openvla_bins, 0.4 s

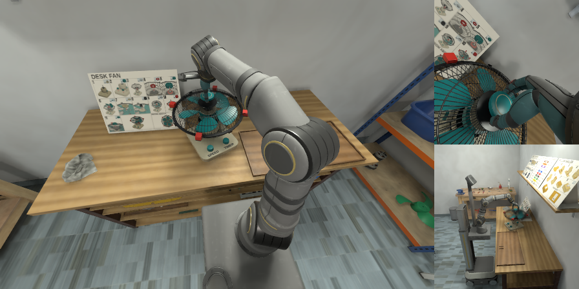R -41 -199 581, 1 61 79, -3 -79 61, 49, tips 13 8 105, 20 70 105, 6 70 105. Base. Head -9 53. Camera 607, 0 -61 -79

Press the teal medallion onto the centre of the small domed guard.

128 132 135 128 130 126 108 129 129 128 127 129 129 128 128 128 128 128 128 128 128
